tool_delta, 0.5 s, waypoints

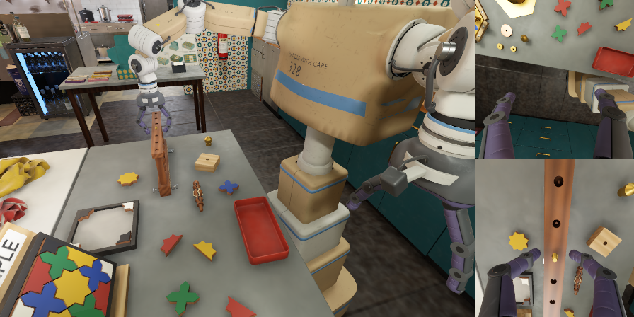R -300 420 815, -1 100 1, 96 0 28, 46, tips 0 -32 145, 0 31 146. L 222 278 222, 0 100 0, -47 0 88, 126, tips 0 75 146, 0 -74 147. Base. Camera 599, 0 56 83, 100 0 0

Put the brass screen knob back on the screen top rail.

R513519461500500500501t500500500i500501500 L500500500 B500500500
